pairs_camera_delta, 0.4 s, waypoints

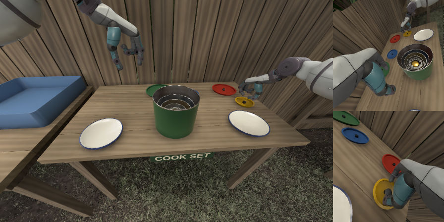R 514 -91 719, 0 78 63, -33 -60 73, 14, tips 24 34 133, 26 82 135, 8 54 93. L -141 -186 430, -1 77 64, -72 43 -54, 40, tips 21 -16 153, 22 -99 155, 9 -54 93. Base. Head -4 39. Camera 437, 0 -77 -63

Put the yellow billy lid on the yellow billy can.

R: position x=+10 y=+8 z=+12 rotation rx=+0.3 ry=+0.3 rz=-0.1 grip=+1 thumb thumb_x=+0 thumb_y=-1 thumb_z=+0 index index_x=+0 index_y=+1 index_z=+0 middle middle_x=+0 middle_y=+0 middle_z=+0 | L: position x=+0 y=+0 z=+0 grip=+1 thumb thumb_x=+0 thumb_y=+0 thumb_z=+0 middle middle_x=+0 middle_y=+0 middle_z=+0 | base forward=+0 left=+0 turn_left=+0.0 | head pan=-0.4 tilt=+0.0
